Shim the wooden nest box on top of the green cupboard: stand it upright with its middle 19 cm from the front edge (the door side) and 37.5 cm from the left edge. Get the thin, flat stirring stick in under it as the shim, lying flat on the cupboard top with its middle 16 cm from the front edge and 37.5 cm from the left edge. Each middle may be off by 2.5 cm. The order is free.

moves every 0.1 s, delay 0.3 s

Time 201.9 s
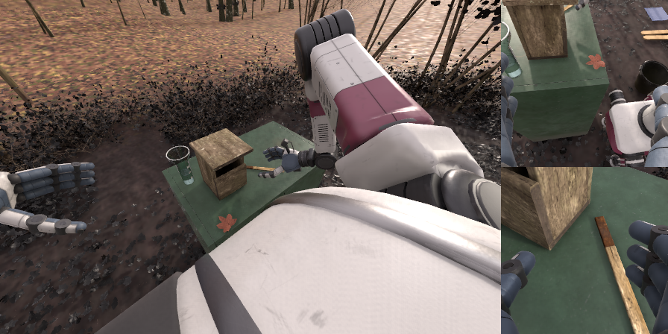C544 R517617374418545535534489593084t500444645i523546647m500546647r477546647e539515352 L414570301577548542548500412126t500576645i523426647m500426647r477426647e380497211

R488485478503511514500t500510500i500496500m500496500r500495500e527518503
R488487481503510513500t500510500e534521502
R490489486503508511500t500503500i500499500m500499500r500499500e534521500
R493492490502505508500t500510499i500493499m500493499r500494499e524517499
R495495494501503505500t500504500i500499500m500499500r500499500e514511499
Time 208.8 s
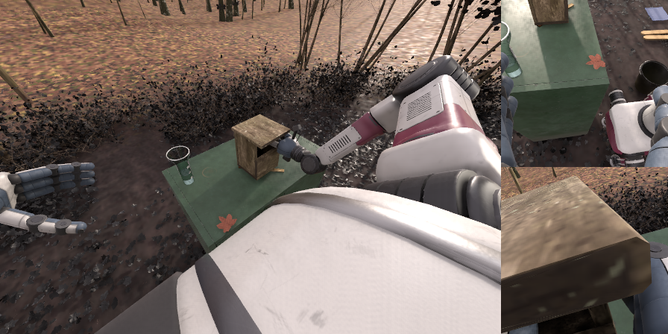C544 R523602403442504581581517557009t500487644i523510646m500513647r477517648e595532340 L414570301577548542548500412126t500576645i523426647m500426647r477426647e380497211

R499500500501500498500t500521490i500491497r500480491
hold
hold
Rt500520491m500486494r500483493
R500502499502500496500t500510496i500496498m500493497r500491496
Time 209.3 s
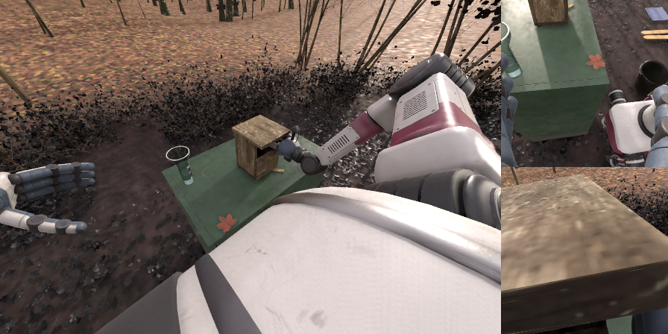C544 R523602403442504581581506558008t500487644i523512647m500513647r477514647e594531341 L414570301577548542548500412126t500576645i523426647m500426647r477426647e380497211

R500503500503500495500t500499500i500501500m500501500r500501500
Rt500498500i500501500m500502500r500502500
R500502499500500498500t500497500i500502500m500502500r500503500
R504501495t500496500i500502500m500503500r500504500
R508500490t500491500i500509499m500508500r500508500
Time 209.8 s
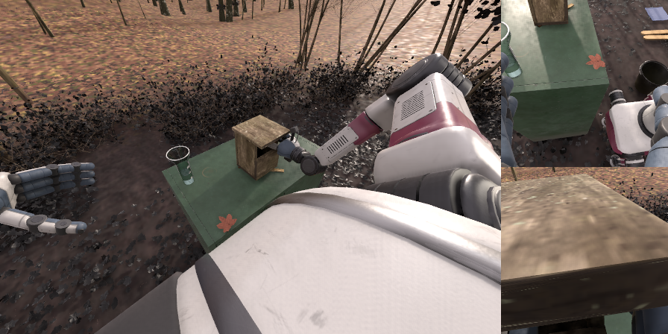C544 R523603404442504581581501558011t500486645i523514647m500515647r477515647e593531342 L414570301577548542548500412126t500576645i523426647m500426647r477426647e380497211

R514500483t500483500i500517499m500515500r500515500
R520500478t500477500i500525498m500522499r500522499
R525500473t500472500i500524500m500525500r500526500
R528500469t500476500i500521500m500522500r500521500
R530498468498500499500
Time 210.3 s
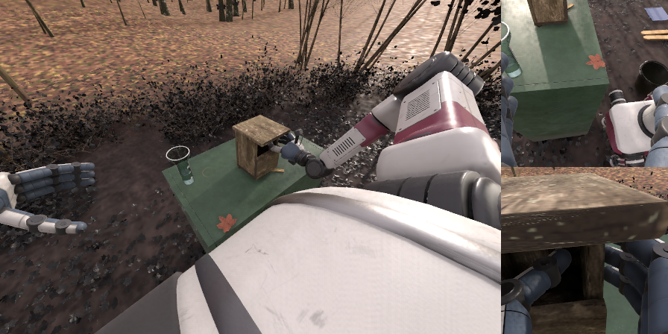C544 R528603398442505581581500558032t500475645i523526647m500525647r477526647e595530340 L414570301577548542548500412126t500576645i523426647m500426647r477426647e380497211

R532494470495500497500m500507499
R530488476492499494500
R527484484489499492500
R522483490489500491500
R518485493490500492500
